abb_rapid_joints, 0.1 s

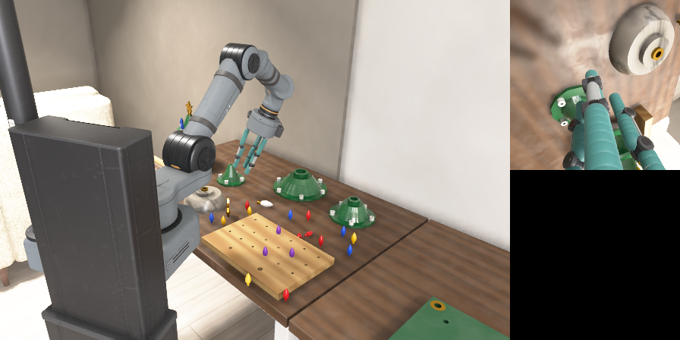R joints 10 4 40 86 -3 81 44, 585 -19 108, -13 37 -92, -99 -1 14, 38. Torso joints 732. Base. Camera -592 -503 664, 85 32 -41, 36 -93 1
MoveAbsJ [9.9,3.9,39.7,86.0,-2.8,81.2,44.1], vmax, fine, tool0;
g_MoveTo 38.0;
Set_torso [731.7];
Set_base [0.0,0.0,0.0];

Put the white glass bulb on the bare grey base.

MoveAbsJ [10.7,6.6,41.9,84.7,-2.2,84.7,53.9], vmax, fine, tool0;
